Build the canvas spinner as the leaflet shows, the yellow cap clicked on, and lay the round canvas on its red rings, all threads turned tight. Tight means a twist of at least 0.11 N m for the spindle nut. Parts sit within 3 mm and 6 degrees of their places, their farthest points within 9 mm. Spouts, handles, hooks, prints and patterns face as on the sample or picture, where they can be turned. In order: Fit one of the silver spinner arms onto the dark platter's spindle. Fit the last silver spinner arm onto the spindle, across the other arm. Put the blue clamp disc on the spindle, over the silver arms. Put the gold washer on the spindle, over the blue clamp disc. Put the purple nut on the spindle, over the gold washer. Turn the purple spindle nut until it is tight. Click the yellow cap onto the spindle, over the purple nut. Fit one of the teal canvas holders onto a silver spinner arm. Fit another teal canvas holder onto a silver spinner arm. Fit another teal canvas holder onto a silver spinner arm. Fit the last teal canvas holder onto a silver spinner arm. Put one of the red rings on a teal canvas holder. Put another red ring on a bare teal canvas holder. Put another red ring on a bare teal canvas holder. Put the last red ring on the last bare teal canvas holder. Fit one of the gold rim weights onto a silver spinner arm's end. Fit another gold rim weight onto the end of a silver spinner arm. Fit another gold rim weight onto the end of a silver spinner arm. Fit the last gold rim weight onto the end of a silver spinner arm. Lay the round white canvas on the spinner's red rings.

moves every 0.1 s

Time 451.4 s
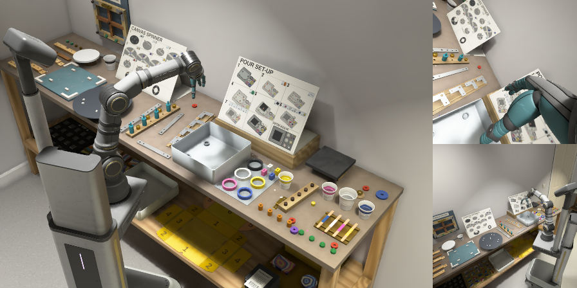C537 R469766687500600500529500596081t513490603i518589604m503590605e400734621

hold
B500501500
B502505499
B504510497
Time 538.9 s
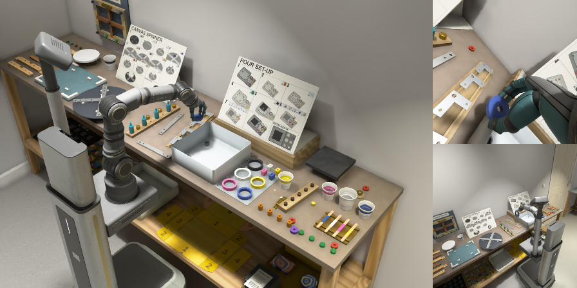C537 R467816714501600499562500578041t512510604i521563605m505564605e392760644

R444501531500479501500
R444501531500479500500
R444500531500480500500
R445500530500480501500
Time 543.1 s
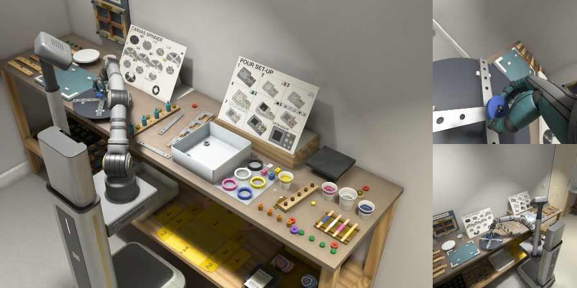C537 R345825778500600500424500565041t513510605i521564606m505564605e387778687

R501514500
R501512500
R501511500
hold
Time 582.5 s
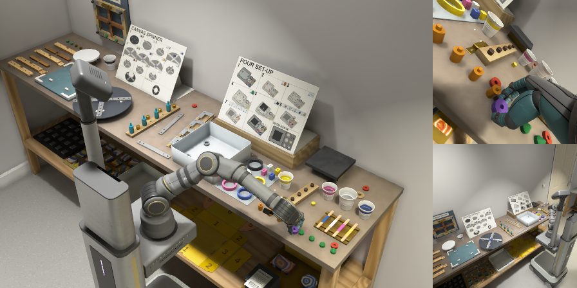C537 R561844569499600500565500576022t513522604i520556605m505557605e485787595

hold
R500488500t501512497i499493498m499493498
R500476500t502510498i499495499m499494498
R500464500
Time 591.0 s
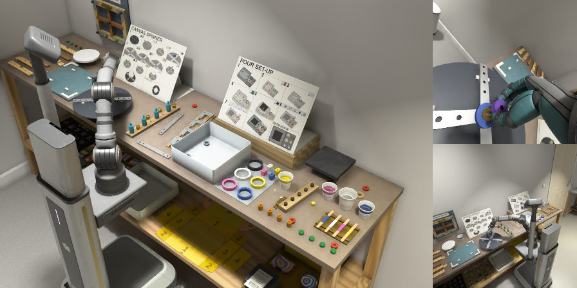C537 R344820778500600500420500560022t512521605i521555606m506557606e373769687

hold
R502499499
R503498499
hold
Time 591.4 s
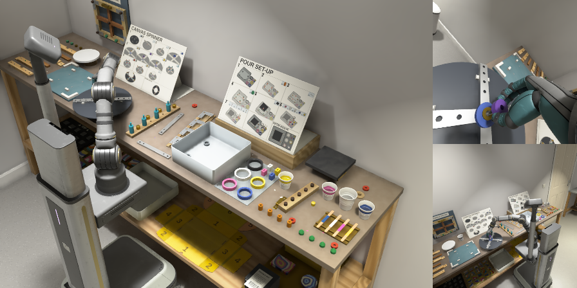C537 R345820778500600500420500560022t512521604i521555606m506557605e373768687

hold
hold
R501503498
R501506497500500501500t502511497
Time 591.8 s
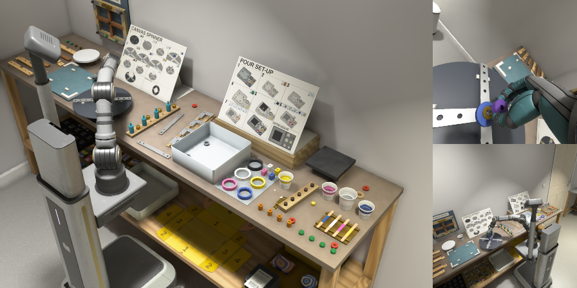C537 R345821778500600500420500560022t512521604i521555606m506557605e374768687

R501507499
R501506501
R501505501
R501504500
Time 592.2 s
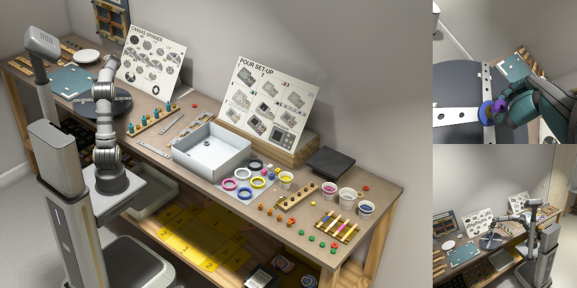C537 R345823778500600500420500560022t513521604i521555606m506557605e374768687

R501503499
hold
hold
hold
R501502500
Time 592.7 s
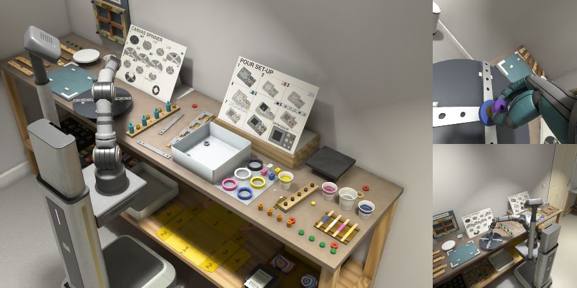C537 R345824778500600500420500560022t513521604i521555606m506557605e374768687

R501505500500501500500
R501509500500507500500
R501510499500514500500t502510498i498494498
R501507499501512500500
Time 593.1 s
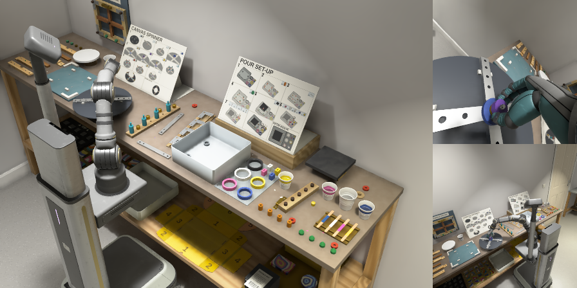C537 R345827778500600500427500568022t513521604i520555606m506557605e373768686

hold
R502500500500502500500
Rt502513497i499493498m500493498
Rt502514497
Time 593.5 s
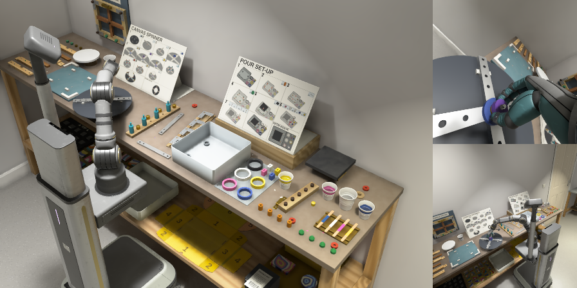C537 R345827778500600500429500570022t514521604i520555605m506556605e373767685

R501500499500503500500t502515496i499492498
R501501499500522500500
R501501499500542500500m499492497
R502501499500555500500
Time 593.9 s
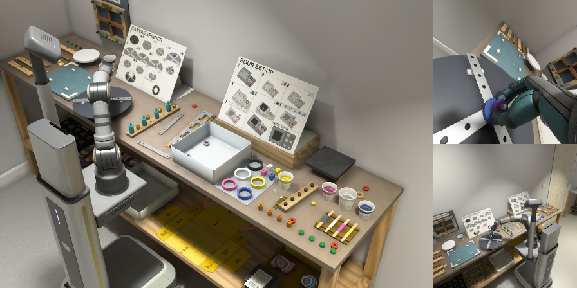C537 R345828778500600500455500589021t514522604i520555606m505557605e371765681

R501501499500557500500
R501501499500558500500
R502501499500560500500t501513497e465507500
R502501499500562499500
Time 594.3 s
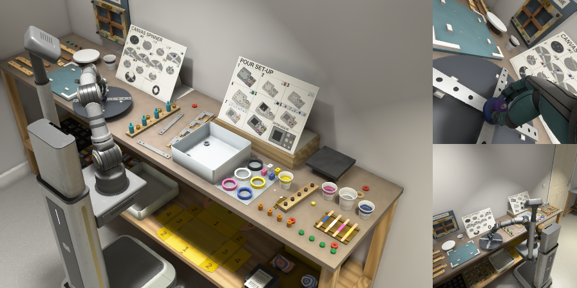C537 R345828778499600499527501596022t514522604i520556606m505557605e362765677

R502500499500564499500
R502500499501553498500
R501500498501532499500
hold
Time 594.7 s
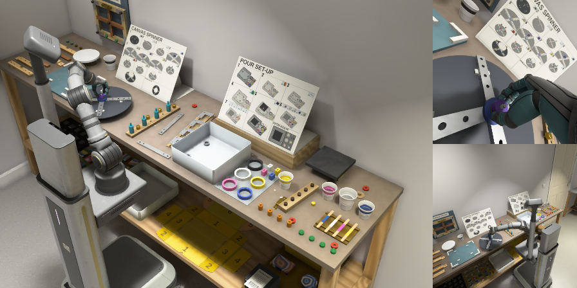C537 R345827778500600501573499568022t514522604i520555606m505556605e349772682

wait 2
Rt499510497i499493498m500494498
Rt500503499i500498499m500498499
Rt500499500i500501500m500501500
Rt500499500i500501500m500501500
R501500499t500498500i499502500m500502500
Rt500498500i499502500m500502500
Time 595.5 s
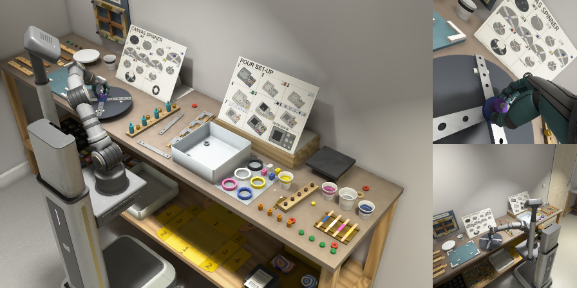C537 R345828778500600501575500566027t515520604i520559606m505559605e349772683

Rt499495500i499506500m500505500
Rt499492500i500509500m500507500
Rt499494500i500507500
Rt499496500i500503500
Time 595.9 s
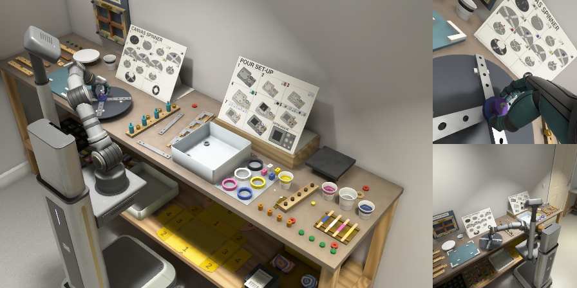C537 R345828778500600501575500566041t514513604i520567606m506566605e349772683

hold
hold
Rt499500500
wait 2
R511499499499500500500
R517499500499499500500
R511499506499496500500
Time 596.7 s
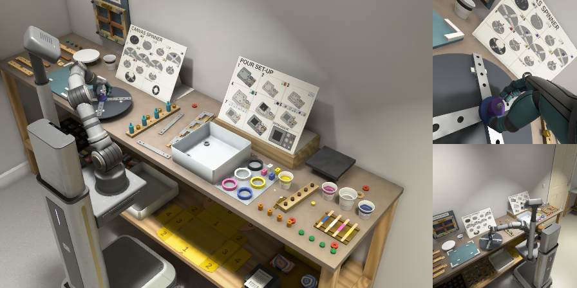C537 R348827778500600500575500566042t513512604i520567606m506566605e350772683

R497499513500492500500
R492500519500490500500
R495500522500489500500
R504500521500489500500t503504500
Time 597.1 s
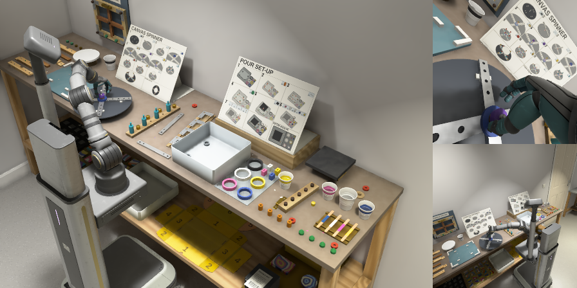C537 R346828783500600499567500574047t511507604i520567606m506566605e350774686

R512499518501488500500t502506500
R517500510501488500500t501508500
R519500502500488500500t498508500
R517500492500488500500t495506500
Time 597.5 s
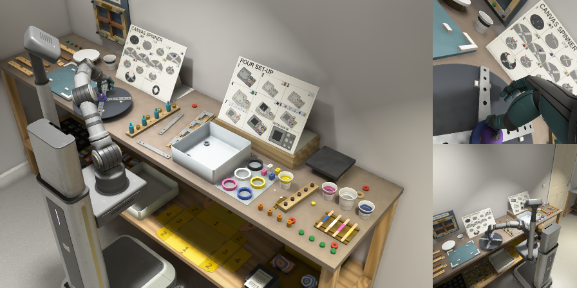C537 R350828788501600500555500583039t519515605i520567606m505566605e353773688

R512500486500488500500t493501500
R503500482500488500500t493498500
R494500482500488500500t495495500
R486500486500488500500t498494500
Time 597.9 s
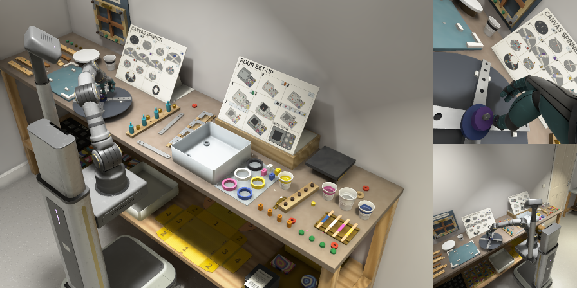C537 R352828783501600500544500590036t511518604i520567606m505566605e358768682

R481500492500489500500t500494500
R479500501500489501500t502494500
R480500509500489501500t505495500
R486500517500488500500t506499500
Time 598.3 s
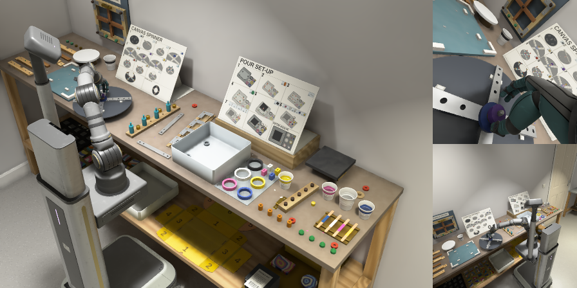C537 R345828782500600500528500596046t507508604i520567606m505566605e358768681

R494500521500489500500t507503501
R504499520500489500500t505506501
R512499515500489501500t502508500
R518499507500488501500t499508500
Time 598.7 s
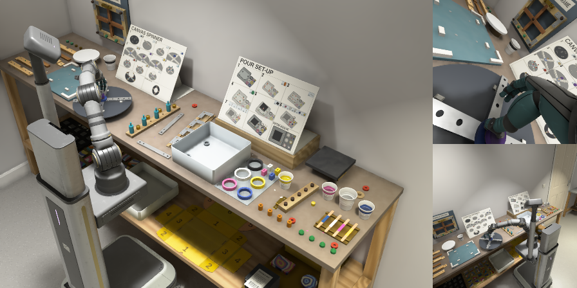C537 R343828788501600500514500599046t518508605i520567606m505566605e359770686

R520500500500488500500t496507500
R518501491500488500500t493502500
R511501484500489500500t491497500
R501501480500489500500t493493500
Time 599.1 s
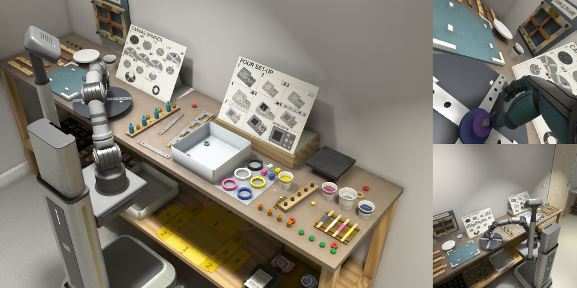C537 R349828787501600500500500600033t513521604i520567606m505566605e364768684

R492501481500488500500t496491501
R485500486500488500500t500490501
R481500492500488501500t502492501
R479500501500489501500t505495500
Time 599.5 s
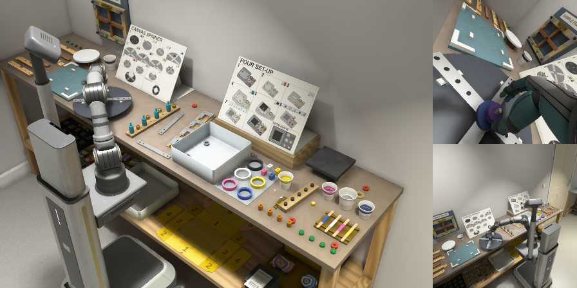C537 R345828781501600500485500599045t506509604i520567606m505566605e367766680

R481500509500489501500t507499500
R488500516500489500500t507503500
R496500519500489500500t505507500
R506500517500488500500t502509500
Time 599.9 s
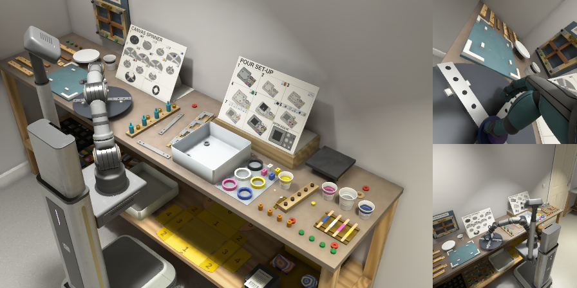C537 R339828785501600500471500596049t516505604i520567606m505566605e366768686

R514500513500488500500t498509500
R519500505500488500500t495507500
R521500497500489500500t493502500
R517501488500488500500t491497501
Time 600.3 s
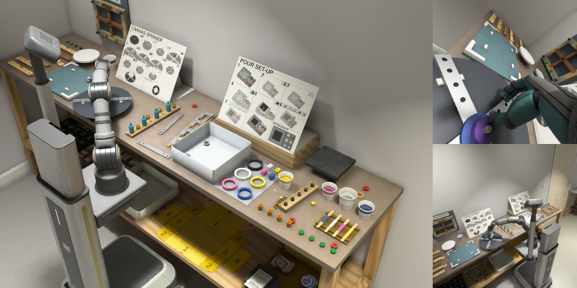C537 R343828788501600500457500590033t517521603i520567606m505566605e370770689

R510501482500488501500t493492501
R500501479500488501500t496490501
R492500480500489500500t500490501
R484500485500489500500t502492501
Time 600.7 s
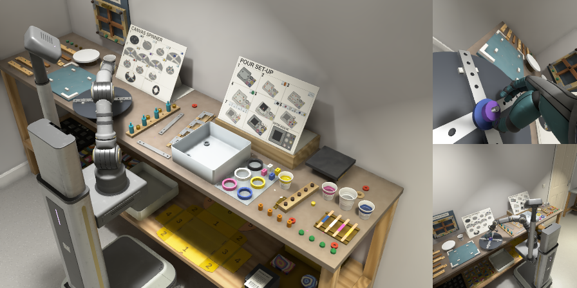C537 R345828782500600501444500583041t507513604i520567606m505566605e373767685

R480500492499489500500t505495501
R480500501499488500500t507499500
R483500509500488500500t507503500
R490500515500488501500t505507500
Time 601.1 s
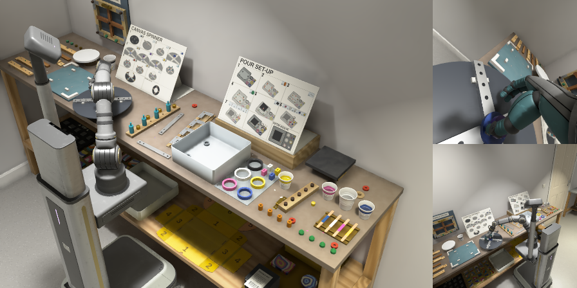C537 R338829781501600500432501574051t514503604i520567606m505566605e373769688

R498499518500489501500t501510500
R508500517500489501500t498510500
R516500512500489500500t494508500
R521501503500488500500t492503500
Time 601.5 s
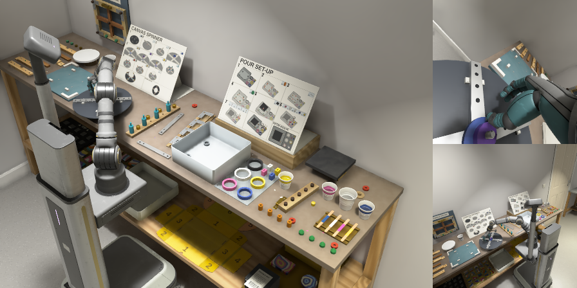C537 R337828786500600500423500563036t519518604i520567606m505566605e374774695

R522501494500488500500t491497500
R516501486500488500500t493492500
R509501480500489500500t497489501e504492490
R500500476500489500500t500489501e500490488
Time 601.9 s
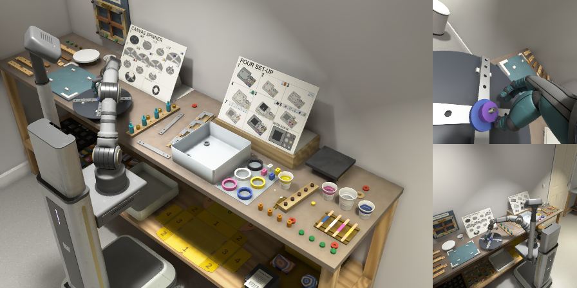C537 R343829783501600500414500551037t507517603i520567606m505566605e377773694

R495499477500491500500t504491501
R502499487500500500500t506495501
R512500498500510500500t507499500
R514500504500512501500t503503500
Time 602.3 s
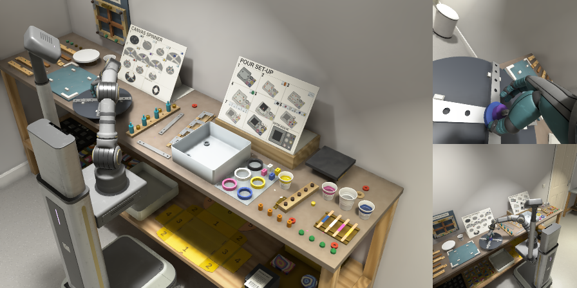C537 R343829777501600501412500547046t511508605i520567606m505566605e377770690

Rt501504500
hold
Rt500503500i500497500m500497500
Rt500507500i500491500m500491500
